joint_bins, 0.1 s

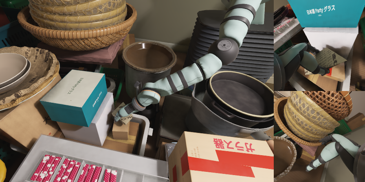R joints 150 45 -84 112 -129 107 -115, 531 31 857, 0 0 -100, 100 0 0, 81, tips 13 -10 103, 18 89 104, 3 90 105. L joints 33 57 -17 50 72 -23 46, 576 584 358, 24 -31 -92, -66 -75 8, 57, tips 13 -5 104, 17 -78 107, 3 -72 105. Torso joints 9. Camera 462 956 921, 10 -69 -72, -98 -19 5

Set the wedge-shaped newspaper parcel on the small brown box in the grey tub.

128 128 128 128 128 128 128 255 128 128 128 128 128 128 128 128 128 133 124 126 116 143 134 106 134 128 128 128 128 128 128 128 128 128 128
